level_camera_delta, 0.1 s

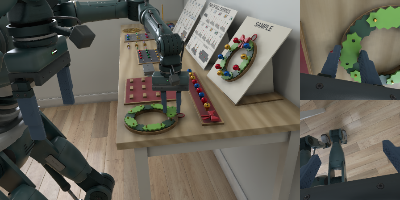R -178 208 404, 0 100 0, -11 0 -99, 110. L 43 405 767, 0 100 0, -99 0 17, 33. Base. Camera 1253, -3 43 90, 100 7 0

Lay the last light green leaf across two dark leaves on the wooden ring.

R500500500 L501509501500500500492 B500500500
